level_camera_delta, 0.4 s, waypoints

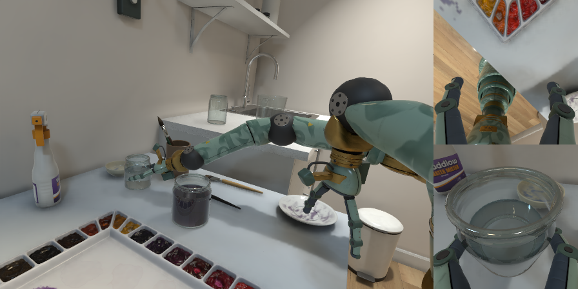R -199 299 652, -90 41 14, 16 0 99, 67, tips 0 -38 97, 0 40 97. L 178 194 298, 0 100 0, -27 0 96, 83, tips 0 50 96, 0 -49 97. Camera 1124, 3 28 96, 100 -9 0

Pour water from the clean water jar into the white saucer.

R527464498499525498485t500540490i500443476 L500500500500500500500
